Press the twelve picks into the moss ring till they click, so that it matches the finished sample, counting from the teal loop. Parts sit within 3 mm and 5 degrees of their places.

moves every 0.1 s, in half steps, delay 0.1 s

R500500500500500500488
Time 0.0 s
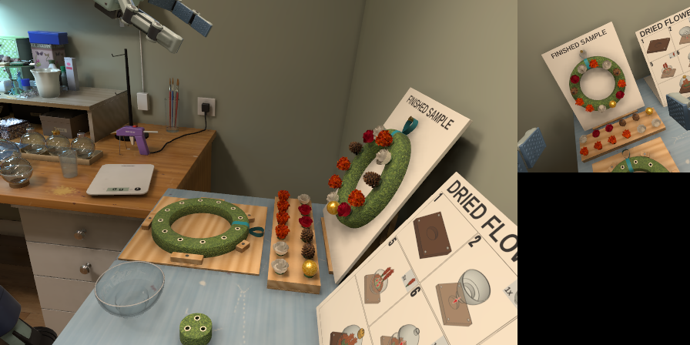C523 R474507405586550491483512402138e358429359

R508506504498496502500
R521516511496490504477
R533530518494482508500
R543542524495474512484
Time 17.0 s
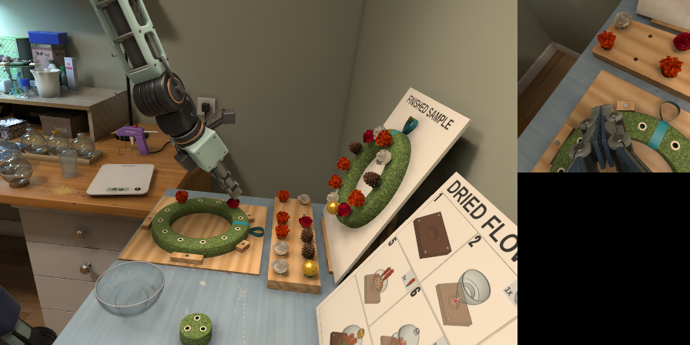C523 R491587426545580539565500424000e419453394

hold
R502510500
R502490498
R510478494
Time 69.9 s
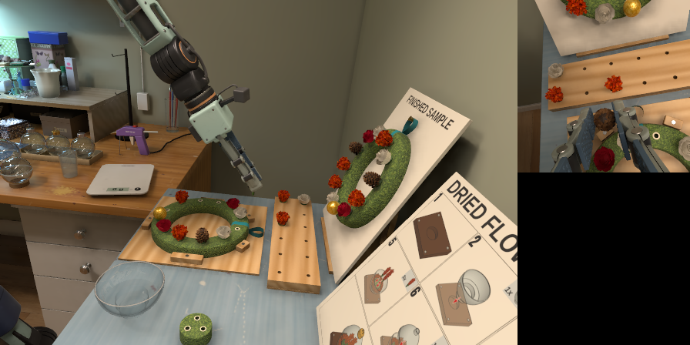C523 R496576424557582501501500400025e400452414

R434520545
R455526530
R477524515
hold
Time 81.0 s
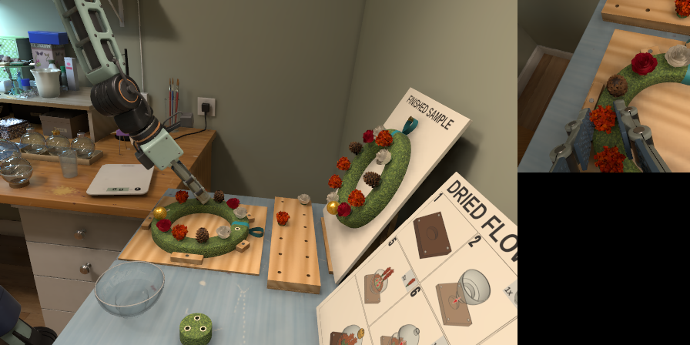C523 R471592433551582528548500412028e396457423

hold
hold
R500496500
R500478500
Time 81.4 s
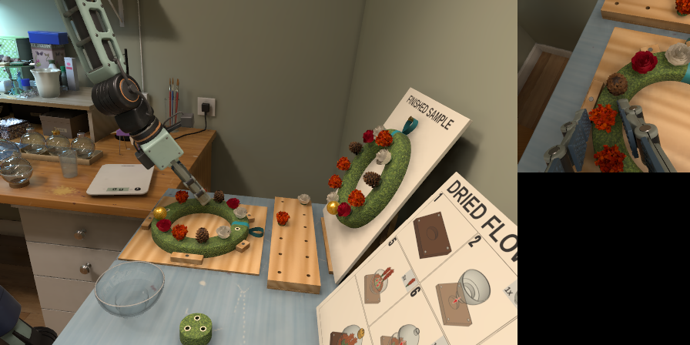C523 R470593433550582527548500412037e396457422

R502456500500500500503
R504432498500496500500
R508420496500492500500
R526422491500490502500
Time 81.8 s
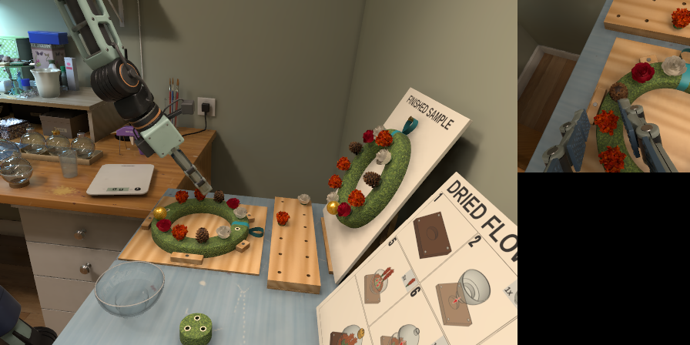C523 R471581433550582528550500413040e392446410

R545434486500488502500
R567450477500488500500e541480410
R575468472500488500500e549498431
R583482472500486500500
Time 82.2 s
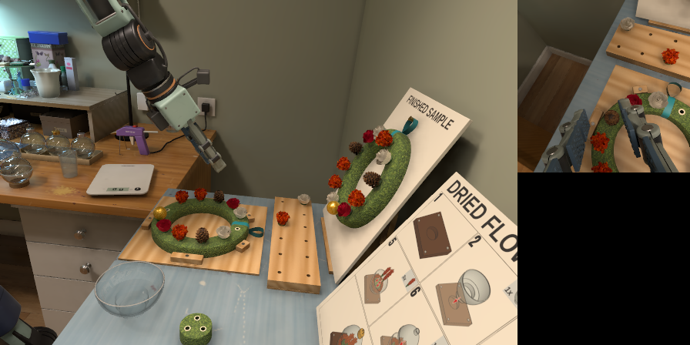C523 R482568429547582532557500418040e400440390

R586492468500486500500
R584500468500488500500
R582506468500488500500
R582518468500488498500
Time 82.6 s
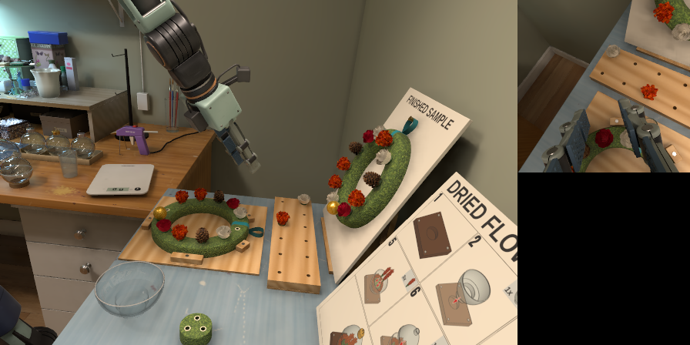C523 R500567423543583536565500424040e412446389

R579532470502488498500
R565550477502488498500
R551566483500488498500
R532566490500490498500
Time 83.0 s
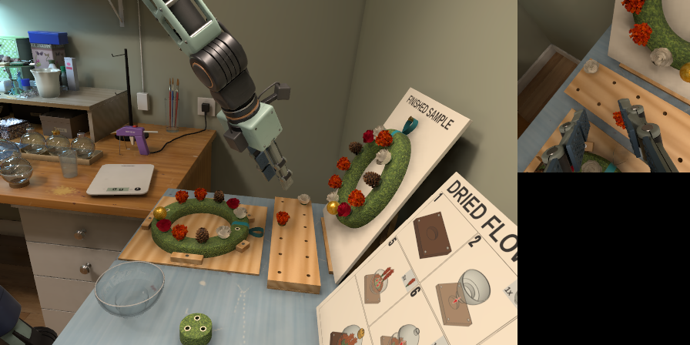C523 R516576416539582541572500430040e427459387

R512554495500492500500
R502530500
R500510500500498498500
hold
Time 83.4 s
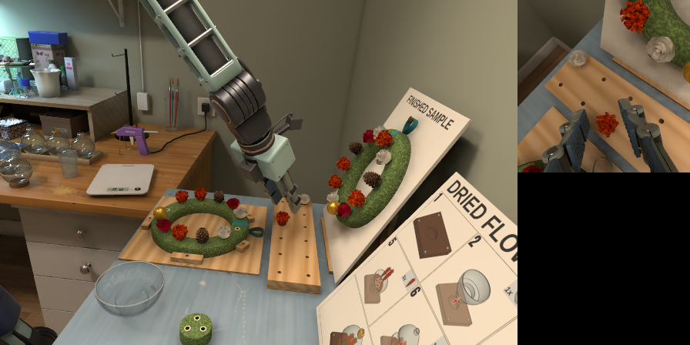C523 R519585416537582543575500434040e432464386

hold
R498510502
R496522500
R496534498
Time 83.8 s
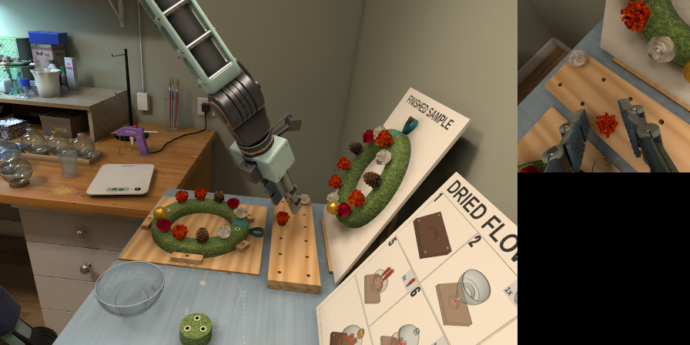C523 R518587416538582543575500434040e433465385

R498538498
R498530502
R500516500
hold
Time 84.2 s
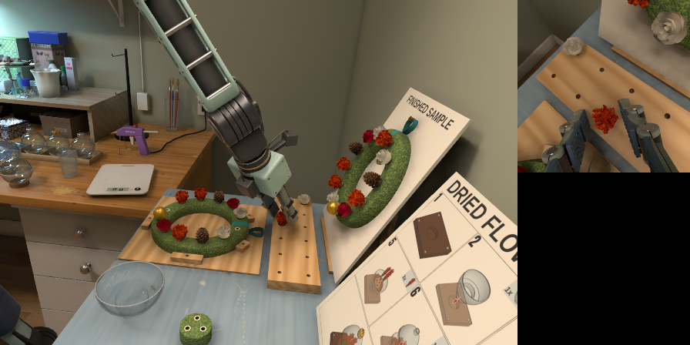C523 R518593416537582543575500434040e436468385

hold
R500500500500500500477
hold
hold
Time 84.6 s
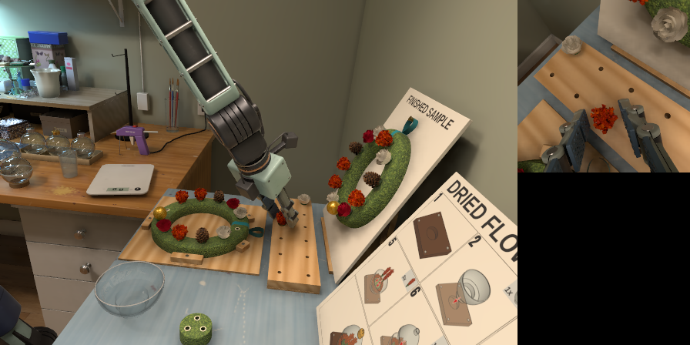C523 R518594415538582543575500434037e436469385

hold
hold
hold
R500498500
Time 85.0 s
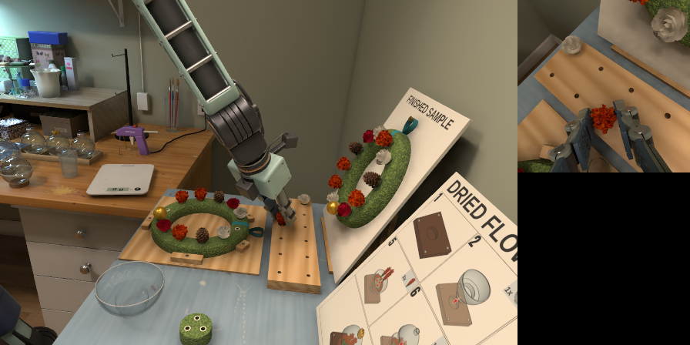C523 R518594415538582543575500434028e436469385

R500484500
R498466500
R490448499
R480442493
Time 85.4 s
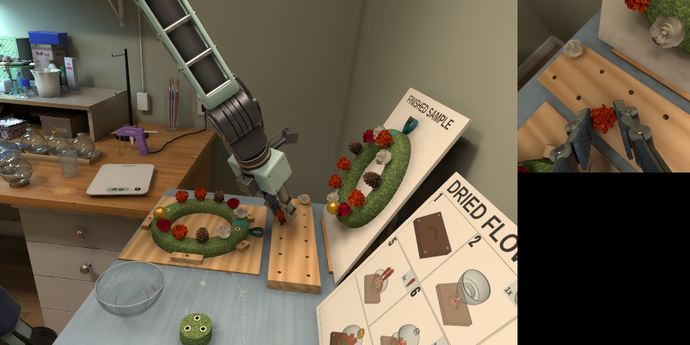C523 R518589415538582543575500434028e432464385

R461454486
R447472481
R441488477
R441498477
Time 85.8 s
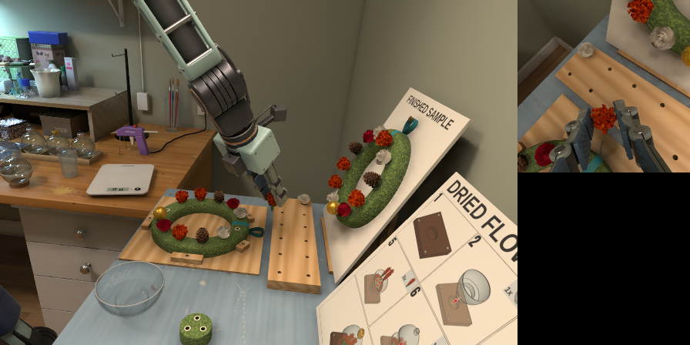C523 R510580412538582543575499434028e426456383

R447506481
R457510484
R478508491
hold
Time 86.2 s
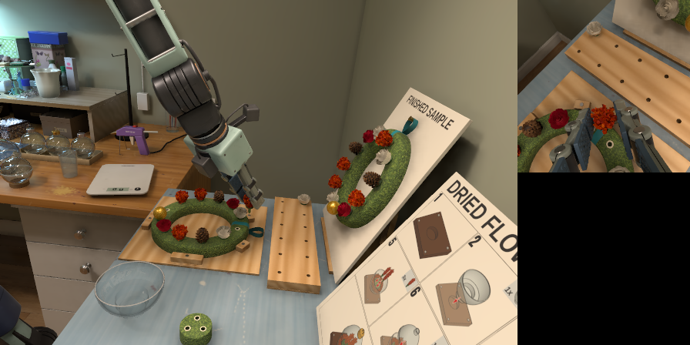C523 R498581408538582543575499434028e422451378

hold
hold
R490504493
R481510485
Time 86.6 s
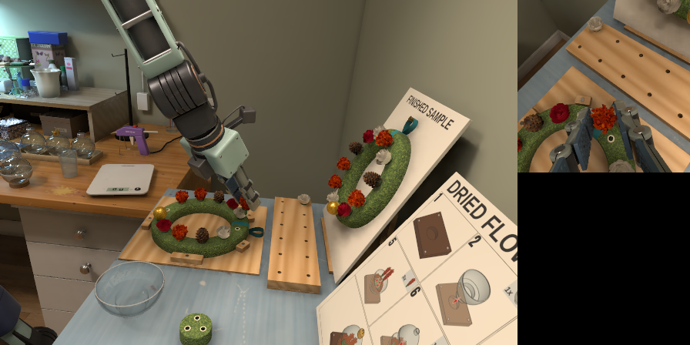C523 R498581408538582543575500434028e422451379

R481520485
R488528491
R494532496
R498530498
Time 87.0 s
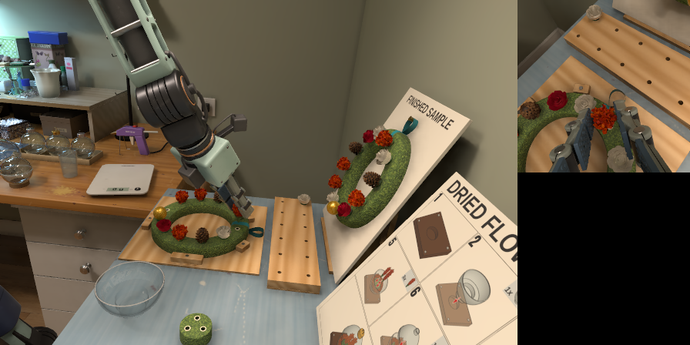C523 R494586405538582543575500434028e424453377

R500528498
R500528500
R502528500
R498532500
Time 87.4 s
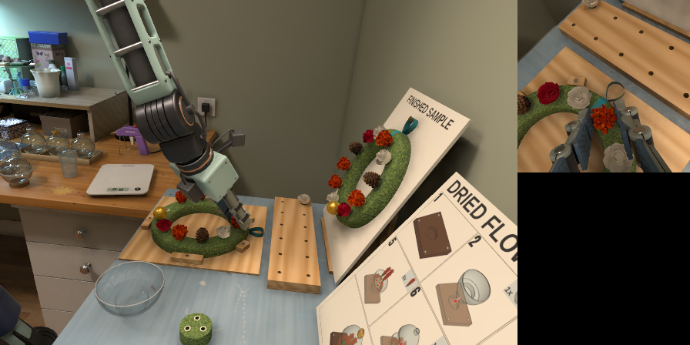C523 R494591405538582543575500434028e427457378

R498534500
hold
hold
hold
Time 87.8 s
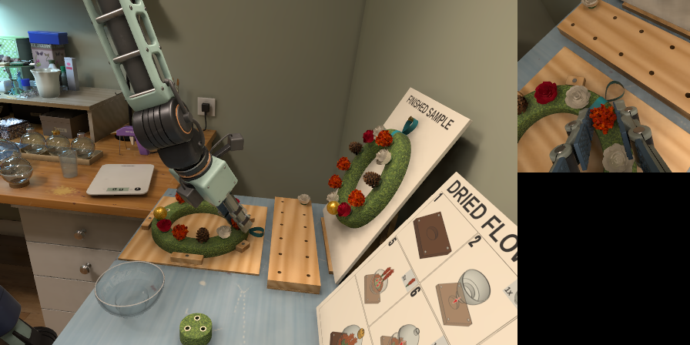C523 R494592405539581544575499434028e428458378

R498514500
R498506498496500504510
R498504498496500504509
hold
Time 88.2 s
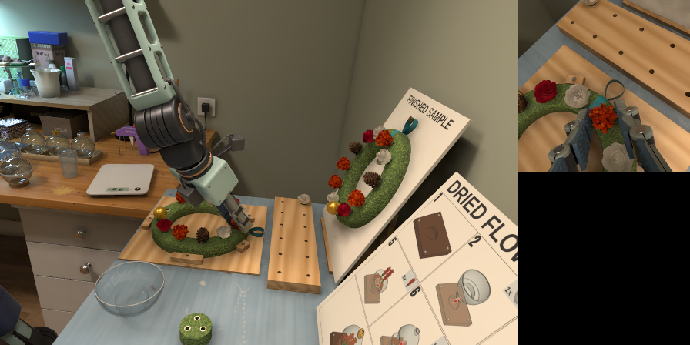C523 R494593405538582543575500434037e428457378

R500498502500500500500
R500494502
R500478500
R502458500500500500503
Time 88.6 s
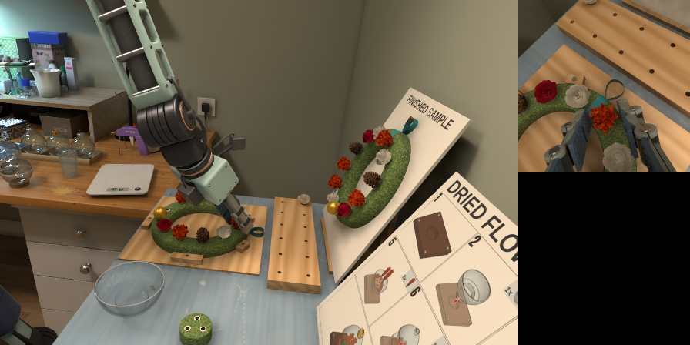C523 R494591405538582543575500434037e427456378

R508438508500498500500
R519432519500494500500
R538450536500492500500
R557474551500492500500
